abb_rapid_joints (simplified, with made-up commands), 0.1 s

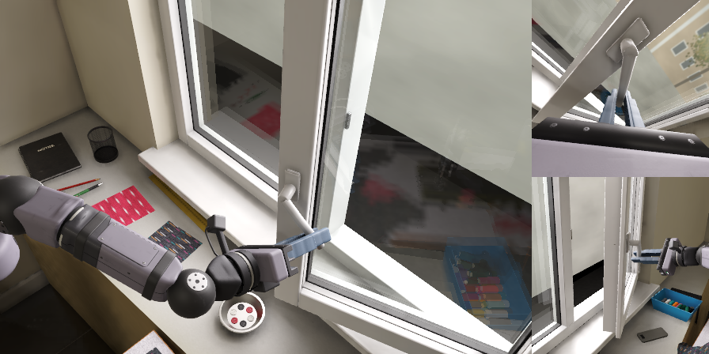R joints 67 60 49 83 59 36, 544 -550 1211, 96 -9 -26, 10 -76 64, 17. Torso joints 910. Camera 84 -879 1910, 50 51 -70, 72 -70 1
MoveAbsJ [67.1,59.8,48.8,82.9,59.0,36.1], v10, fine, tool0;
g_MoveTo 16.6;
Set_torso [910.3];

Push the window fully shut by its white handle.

MoveAbsJ [67.3,63.4,41.1,85.8,58.2,30.7], v400, fine, tool0;
g_MoveTo 0.1;
